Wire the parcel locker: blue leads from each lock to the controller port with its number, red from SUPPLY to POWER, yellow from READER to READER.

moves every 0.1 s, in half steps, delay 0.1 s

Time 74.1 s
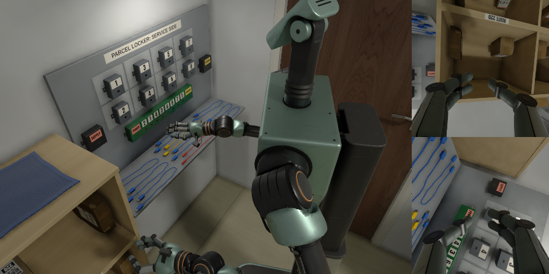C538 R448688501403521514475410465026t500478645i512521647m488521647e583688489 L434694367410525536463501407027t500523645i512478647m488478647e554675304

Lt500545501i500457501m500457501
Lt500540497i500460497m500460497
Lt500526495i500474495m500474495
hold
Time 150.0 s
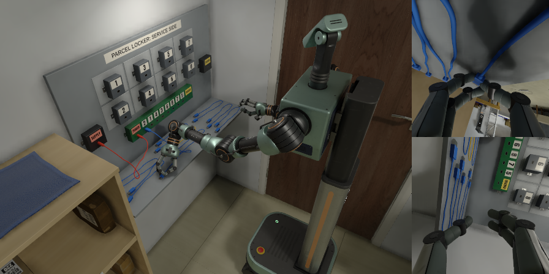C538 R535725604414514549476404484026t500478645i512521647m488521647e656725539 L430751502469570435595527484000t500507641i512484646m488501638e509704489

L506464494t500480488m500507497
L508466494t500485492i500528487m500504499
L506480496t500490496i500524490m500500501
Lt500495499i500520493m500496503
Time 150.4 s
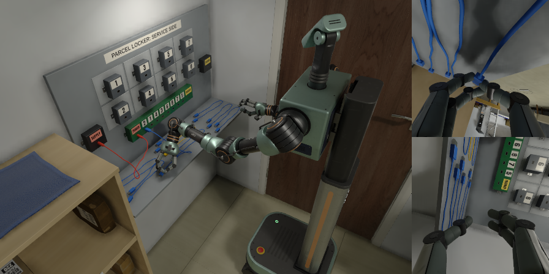C538 R535725604414514549475404484026t500478645i512521647m488521647e656725539 L431745502469570435595527484000t500507641i512483647m488501639e510705489

hold
R501498498 Lt500493497i500518493
Lt500489495i500519492m500501500
L506490494498504499500
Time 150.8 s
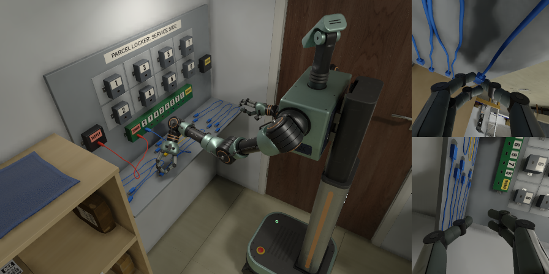C538 R535726604414514549475404484026t500478645i512521647m488521647e656725539 L431745501470570435595527484001t500510644i512485647m488498642e510705489

L515480486499512497500
L521472480500524494500
L523464476502532492500
L523458476507536492500
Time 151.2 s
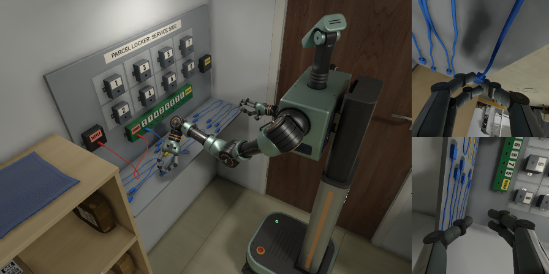C538 R535725604414514549475404484026t500478645i512521647m488521647e656725539 L433742499466570438594525476001t500510643i512485647m488499642e515710487

L521454480513536492500i500519492
L518450483517536493500
L518446485518534495500
L518444483517536499500
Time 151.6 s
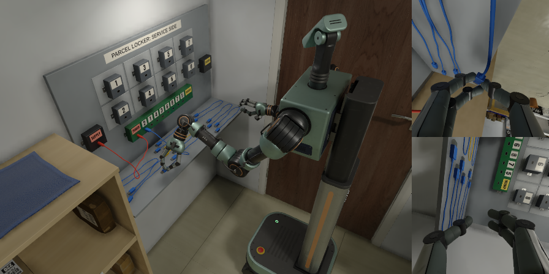C538 R535725604414514549476404484026t500478645i512521647m488521647e656725539 L437733496455577454586523454001t500510643i512485647m488499642e523718481

L516444484518536504500
L515444486517536506500
L513444487516536509500
L511446487513536511500
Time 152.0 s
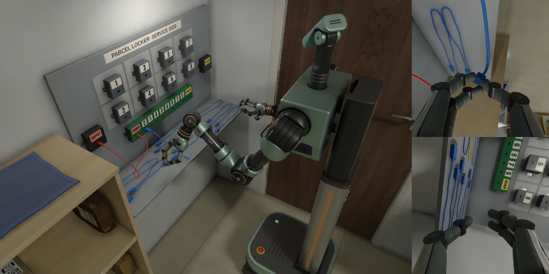C538 R535725604414514549476404484026t500478645i512521647m488521647e656725539 L440722494445581477572531437001t500510643i512485647m488499642e525723473

L506446487511536512500
L504448489508538513500
L501450490508538515500
L498452493506538513500
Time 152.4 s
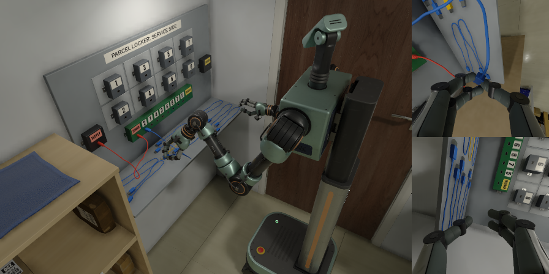C538 R535725604414514548475404484026t500478645i512521647m488521647e656725539 L441711492436576499550541424001t500510643i512485647m488499642e521725460

L497452497507540511500t500487495i500521491m500502499
L494450500506540508500
L491446503504540508500t500484492i500524489m500505498
L482438509502542507500t500481489i500527487m500507496
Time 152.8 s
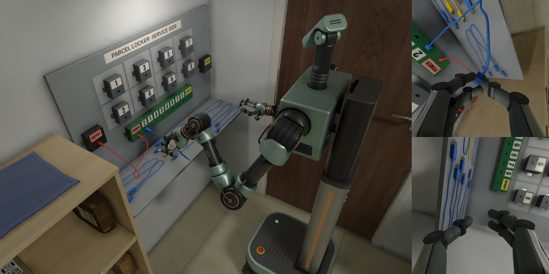C538 R535725604414514548475404484026t500478645i512521647m488521647e656725539 L440702492432571521524548415000t500509644i512485647m488499642e511720438

L475432513503542505500t500478487i500530485m500509495
L466428514501542504500t500482490i500527487m500506497
L459432516497540503500t500479488i500530485m500507496
L443442526495538503500t500480489
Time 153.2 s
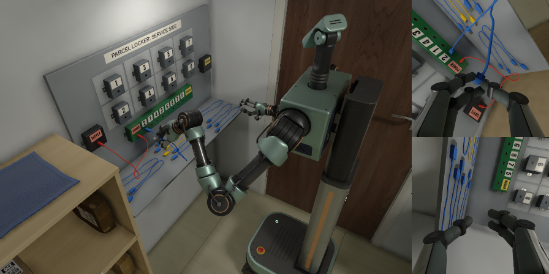C538 R535725604414514549475404484026t500478645i512521647m488521647e656725539 L435688494438568540497549413000t500508643i512484647m488502641e498705423

L426454541495534503500t500485493i500525488m500502499
L418470553497528503500t500491496i500521491m500498501
L418486559497516501500t500489495i500522490m500499500
L428496552497508501500t500485492i500525488m500502498
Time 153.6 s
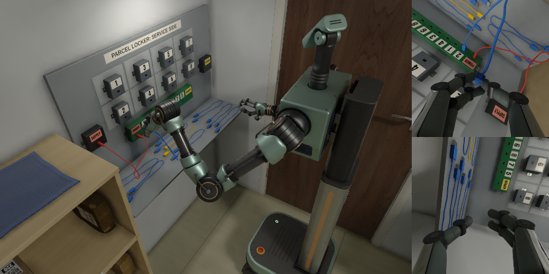C538 R535725604414514549475404484026t500478645i512521647m488521647e655725539 L420679502449568552475546415000t500509644i512485647m488501641e488698436

L448500544t500481490i500527487m500506497
L465502531t500478488i500530485m500508496
L475502524t500476485i500532482m500510494
L482500517500500500500t500481489i500529485m500505497
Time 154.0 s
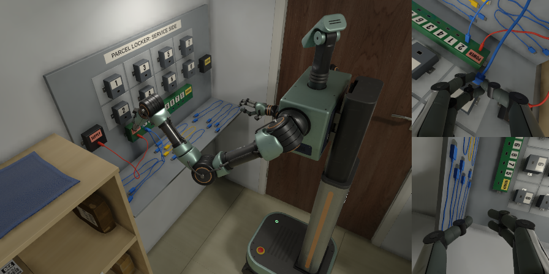C538 R535725604414514549475404484026t500478645i512521647m488521647e656725539 L408679512451569553471545415000t500508644i512485647m488502640e485694451

L487498513t500487493i500525488m500501500
L493498508t500492497i500521491m500497502
hold
L502498501499500502500t500490496
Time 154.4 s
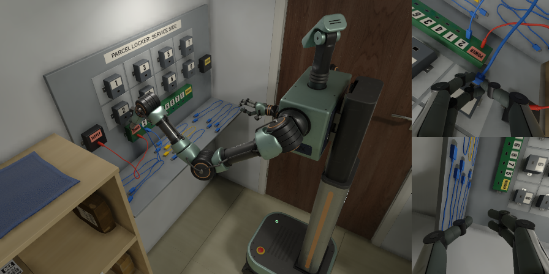C538 R535725604414514549475404484026t500478645i512521647m488521647e656725539 L405679515451569553471545415000t500509644i512485647m488501641e485692455

hold
L503498499
hold
hold
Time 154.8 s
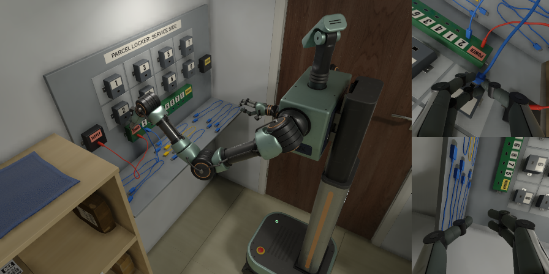C538 R535725604414514549475404484026t500478645i512521647m488521647e656725539 L405679515451569553471544415000t500510644i512485647m488500642e485693455

hold
hold
L503496497
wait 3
L496496505497496503500
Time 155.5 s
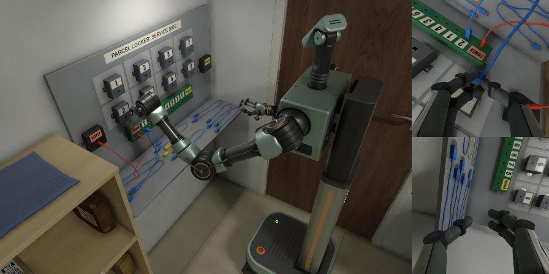C538 R535725604414514549475404484026t500478645i512521647m488521647e656725539 L405679515450569553471544415000t500510644i512485647m488500642e485693455

L490494511494494506500
L486492517491494510500
L486492517491494510500
L488494511
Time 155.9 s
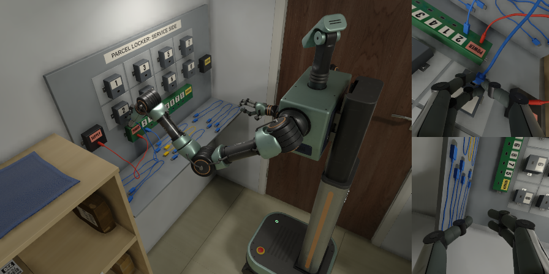C538 R535725604414514549475404484026t500478645i512521647m488521647e656725539 L402678517446569548472539412000t500510644i512485647m488500642e485692459

L492496506
L492498504
L494498504
L494500506
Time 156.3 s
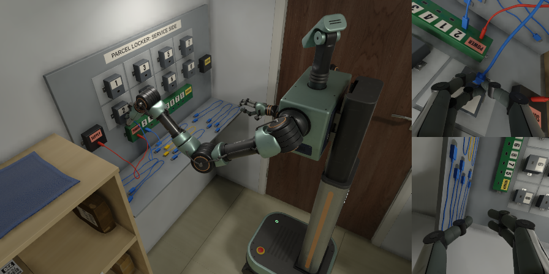C538 R535725604414514549475404484026t500478645i512521647m488521647e656725539 L400678518444569546472537411000t500510644i512485647m488500642e485691463

L494500506t500485493i500523490m500502499
Lt500482490i500525488m500505497
Lt500479488i500528486m500507496
L494502504t500476486i500530484m500509495
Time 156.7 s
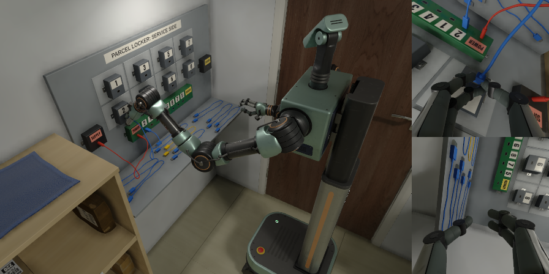C538 R535725604414514549476404484026t500478645i512521647m488521647e656725539 L400678519444569546472537411000t500509644i512485647m488502641e485690464

Lt500474484i500533482m500510494
Lt500473483i500534481m500511494
Lt500472482i500535480
L495500503t500473483m500510494
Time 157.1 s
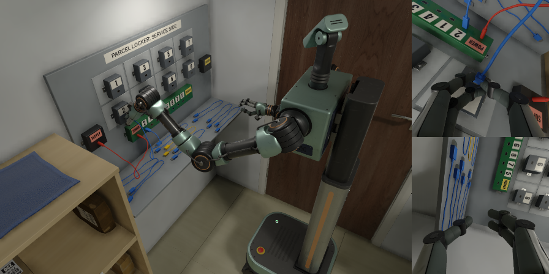C538 R535725604414514549476404484026t500478645i512521647m488521647e655725539 L400678519444569546472537411000t500508643i512485647m488504640e485690464

L501498496
L508498490
L517500487
L527500481t500477487i500532483m500506496
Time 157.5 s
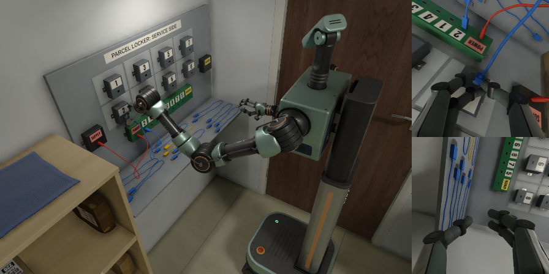C538 R535726604414514549475404484026t500478645i512521647m488521647e655725539 L400678518444569546472537411000t500508643i512485647m488504640e485690463

L527498481t500483492i500528486m500502499
L521498486t500489495i500524489m500498501
L513500494t500491497i500522491m500497502
Lt500490496
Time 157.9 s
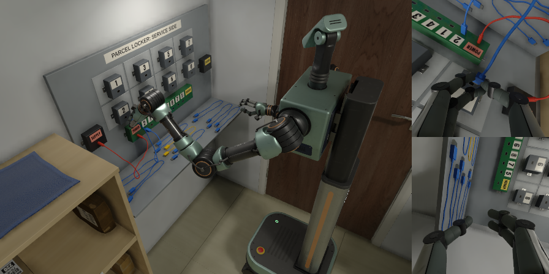C538 R535725604414514549475404484026t500478645i512521647m488521647e656725539 L404679515444569546472537411000t500509644i512485647m488503641e486694459

hold
Lt500488494
hold
hold
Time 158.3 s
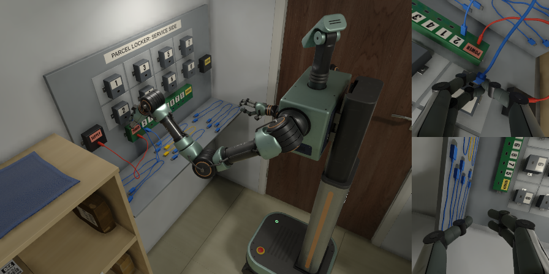C538 R535725604414514549475404484026t500478645i512521647m488521647e656725539 L405679515444569546472537411000t500510645i512486647m488501641e486694459

L496496505497500501500
L490494511497500503500
L486494517497502503500
L485494514
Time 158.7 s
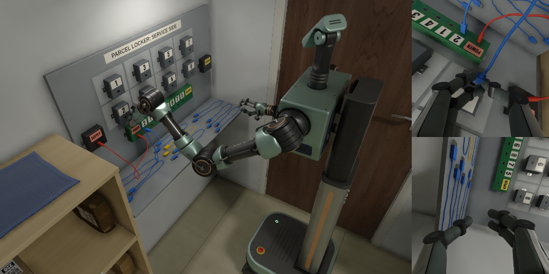C538 R535725604414514549475404484026t500478645i512521647m488521647e656725539 L403678516443569545472536411000t500510645i512486647m488501641e486693461

L488496511497500501500
L491496508
L492498506
L494498504
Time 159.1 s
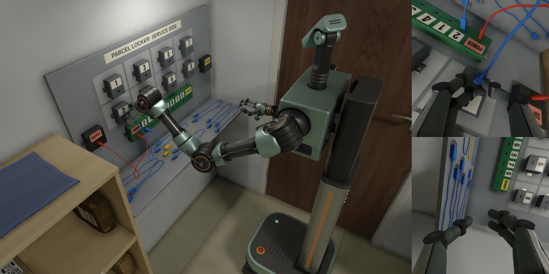C538 R535725604414514549475404484026t500478645i512521647m488521647e656725539 L400678519443569545471534410000t500510645i512486647m488501641e485691464

L494500504
L492500506t500484493i500523489m500502499
L492500506t500481490i500526487m500504497
Lt500478488i500529485m500507496
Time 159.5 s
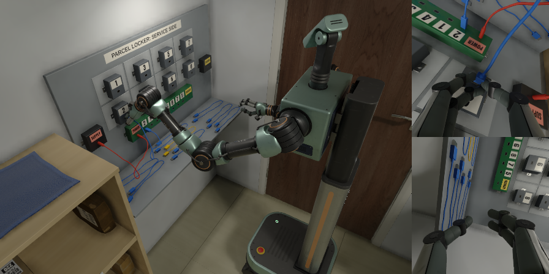C538 R535725604414514549476404484026t500478645i512521647m488521647e656725539 L400678519443569544471534410000t500510644i512486647m488502641e485690465

L492502504t500475486i500531483m500508495
Lt500472483i500533481m500510494
Lt500471482i500535480m500510494
Lm500510494
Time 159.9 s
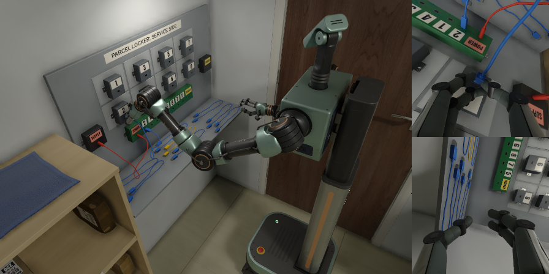C538 R535725604414514549476404484026t500478645i512521647m488521647e655725539 L400678519443569544471534410000t500509644i512486647m488504640e485690465

hold
L501502498
L507500492
L517502487
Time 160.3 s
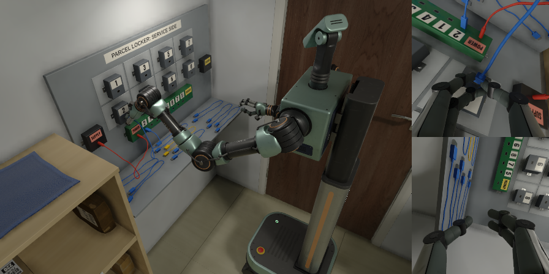C538 R535725604414514549475404484026t500478645i512521647m488521647e655725539 L400678519443569544471534410000t500509644i512485647m488505640e485690465

L525500481t500474485i500534480m500508495
L527498481t500479489i500531484m500504498
L521498486t500485493i500526487m500500501
L513500494t500490496i500522490m500496502
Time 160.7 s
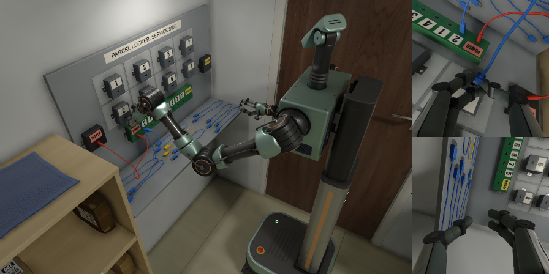C538 R535725604414514549475404484026t500478645i512521647m488521647e656725539 L404678516443569545471534410000t500509644i512485647m488504640e486693461

hold
hold
hold
hold
L497494503502502501500
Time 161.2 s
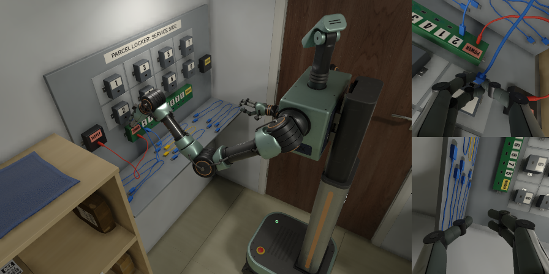C538 R535725604414514549475404484026t500478645i512521647m488521647e656725539 L404679516443569544471534410000t500510645i512486647m488501641e486694460

L491494510
L485494514501502503500
L487494515501502503500
L490496511
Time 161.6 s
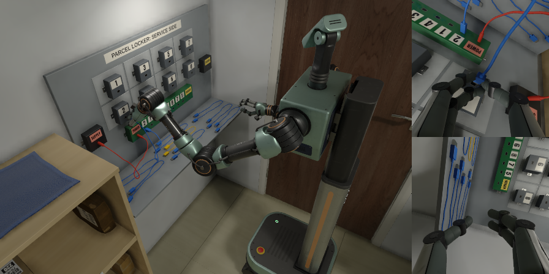C538 R535725604414514549475404484026t500478645i512521647m488521647e656725539 L402678517443568546470535411000t500510645i512486647m488501641e486693462

L491498508502500501500
L492498506
L494498504
L494498504
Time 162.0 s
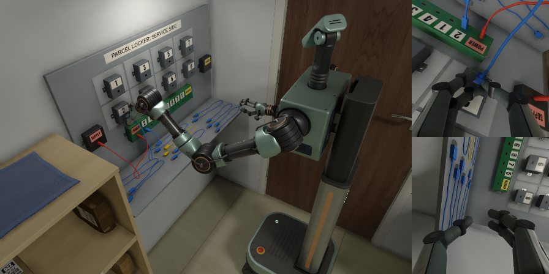C538 R535725604414514549475404484026t500478645i512521647m488521647e656725539 L400678519443567547469535412000t500510645i512486647m488501641e486691463

L494498504t500486493i500523489m500501499
Lt500482491i500525487m500504498
L497500503t500479489i500528486m500506497
Lt500476487i500530484m500508496
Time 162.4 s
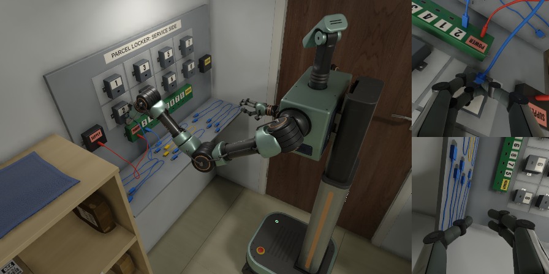C538 R535725604414514549476404484026t500478645i512521647m488521647e656725539 L399678520443567547470535412000t500510645i512486647m488502641e485691464

Lt500473484i500532482m500509495
Lt500470481i500535480m500511493
hold
L497500503i500536479
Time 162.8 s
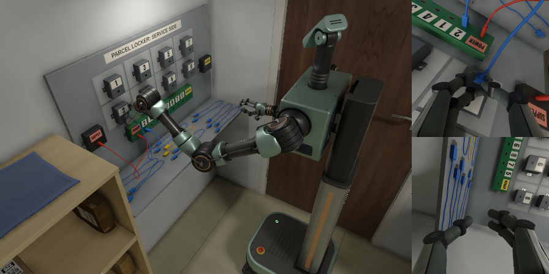C538 R535725604414514549475404484026t500478645i512521647m488521647e656725539 L399678520443567547470535412000t500509644i512486647m488504640e485690464

L494502506
L491502510
L488504511
L486504510
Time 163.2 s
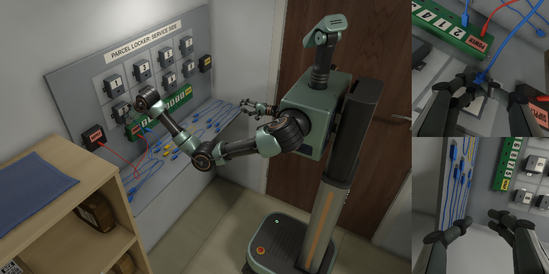C538 R535725604414514549476404484026t500478645i512521647m488521647e656725539 L398678520443568547470535411000t500509644i512486647m488505640e485690465

L484506511
L482508515
L480508515t500469479i500532484
L480510515
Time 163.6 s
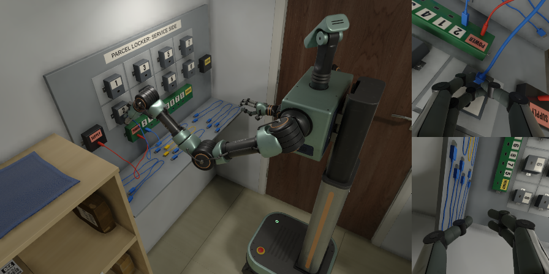C538 R536725603414514549476404484026t500478645i512521647m488521647e655725539 L398678521443567547469535412000t500509644i512486647m488505640e485689465

L486508512
hold
hold
hold
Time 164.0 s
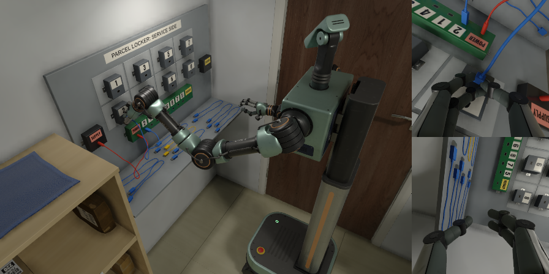C538 R536725603414514549476404484026t500478645i512521647m488521647e655725539 L397678521443568547469535412000t500508643i512485647m488505639e485688466

hold
hold
R491500495499494496500 L494502506t500476486i500525489m500507496
R486500485499486491500 L503498499t500491496i500509497m500503498
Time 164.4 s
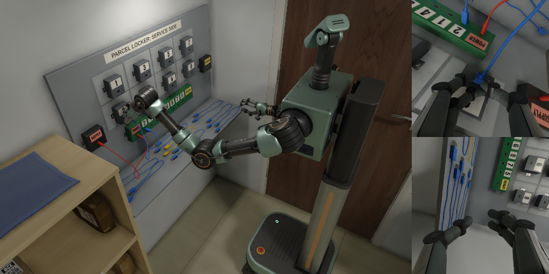C538 R536725603414514548476404484026t500478645i512521647m488521647e655725539 L397678521443568547469535412000t500508643i512485647m488505639e485688466

R480500477499480485500 L503496497500500500500t500501500i500499500m500499500
R477500467502476482500 L505496497t500502500i500499500m500498500
R476498458506474481500 Lt500503500i500498500m500497501
R474494451508472482500 L505498497t500503500i500497500m500495501
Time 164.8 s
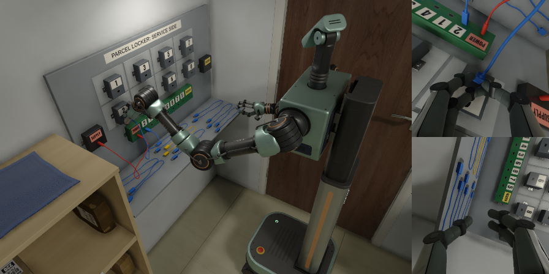C538 R531726598410524536468408480026t500478645i512521647m488521647e655725542 L397678521443568547469535412001t500511644i512483647m488504640e484689465

R472492451510472482500 L508496494t500511500i500492499m500482504
R473490453513472485500 L513490492t500509501i500493499m500480505
R478490459511476491500 L525474483t500508501i500498499m500482505
R485490470508482494500 L538460473502500501500m500489503
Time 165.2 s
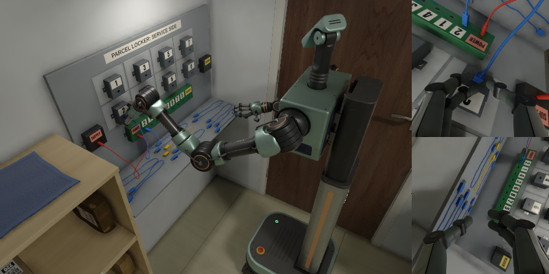C538 R525724588407532520463414466026t500478645i512521647m488521647e646728538 L399677520443568547469535412020t500520644i512477647m488488644e485690464

R493494483 L560446458504500499500i500502500m500494502
L575442451506498500500m500496501
L587442446511498499500
L594450451515498501500
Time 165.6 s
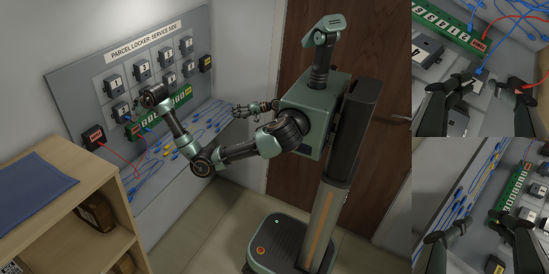C538 R523724585407533516463415462026t500478645i512521647m488521647e642730536 L411666511442566548470538413026t500522645i512478646m488480646e484691457

L602468459516500501500
L606488471516502501500
L604520483510506508500
L595550497502510513500
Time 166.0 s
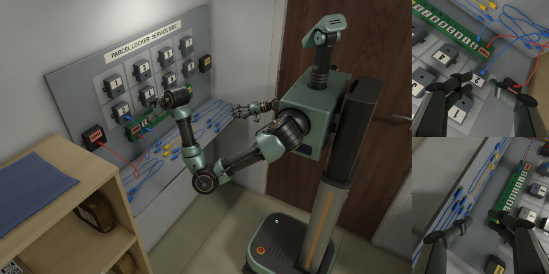C538 R523724585407533516463415462026t500478645i512521647m488521647e642730536 L431661504441559555469547417026t500522645i512478647m488479646e486695439

L577578515498512520500
L560594528496510524500
L548602534496508524500
L541600534499504523500
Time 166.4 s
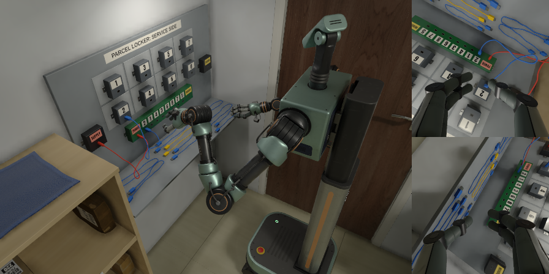C538 R523724585407533516463415462026t500478645i512521647m488521647e642730536 L446678507436550559457540419026t500522645i512478647m488479646e498707425

L538602533503500518500
L536604533506498513500
L534602532506500506500
L530600531506502502500
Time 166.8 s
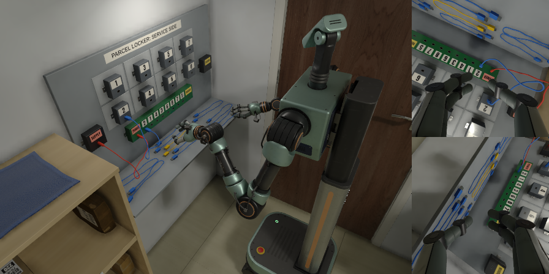C538 R523724585407533516463415462026t500478645i512521647m488521647e642730536 L453699514432541560452537420026t500522645i512478647m488479646e528728435

L524586525507506498500
L516560516507506498500
L508534507
L504510501501502498500
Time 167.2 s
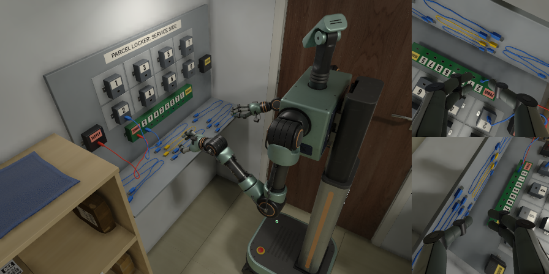C538 R523724585407533516463415462026t500478645i512521647m488521647e642730536 L457715518434539564450541423026t500522645i512478647m488479646e549732439

hold
hold
hold
hold
B500500504
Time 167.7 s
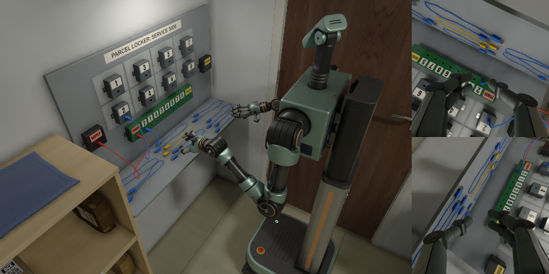C538 R523724585407533516463415462026t500478645i512521647m488521647e642730536 L457716519435540564450541424026t500522645i512478647m488479646e549732438

B500501515
B500502531
B501504547
B501505561
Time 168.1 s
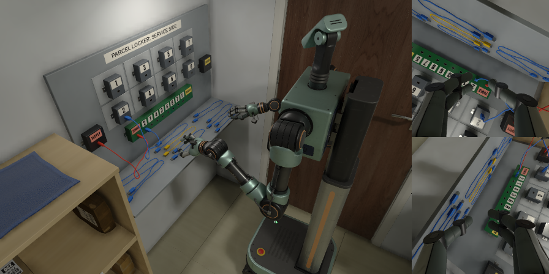C538 R517724580406533510466415460026t500478645i512521647m488521647e639730538 L455716510431540560454541421026t500522645i512478647m488479646e551732436

B502506569
B501505572
B501505573
B501505567
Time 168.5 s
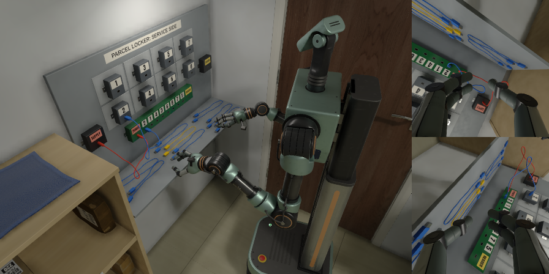C538 R498724560406533492474415454026t500478645i512521647m488521647e627730542 L451716479420540546471541414026t500522645i512478647m488479646e559732426

B501505558
B501504546
B501502531
hold
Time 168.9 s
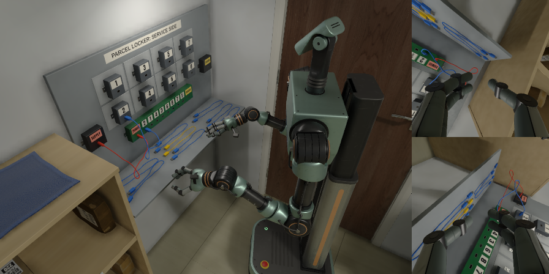C538 R487724541408533477482415450026t500478645i512521647m488521647e616730544 L453716454414540533485541410026t500522645i512478647m488479646e569732418

hold
hold
hold
hold
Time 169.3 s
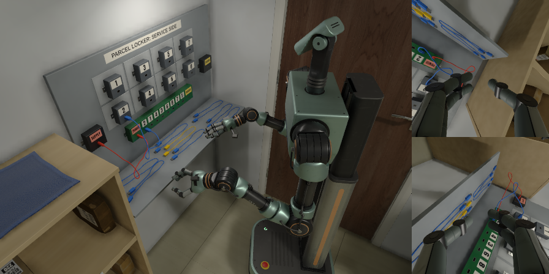C538 R486724541409533476482415450026t500478645i512521647m488521647e614730544 L453715453414540532486541410026t500522645i512478647m488479646e570732417

hold
R492506491502492501500
R482514484506482500500
R472522476511472499500
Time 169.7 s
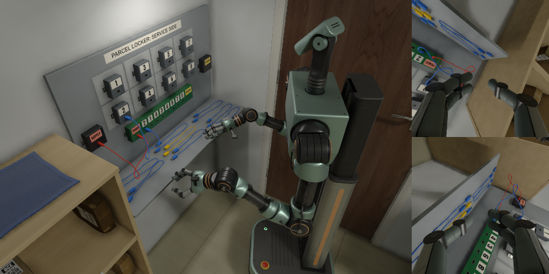C538 R485725539410533473484416449026t500478645i512521647m488521647e614730545 L453716453414540532486541410026t500522645i512478647m488479646e570732417

R468526471511468497500
R468528471514466496500
R469524471516464497500
R473522474517464499500
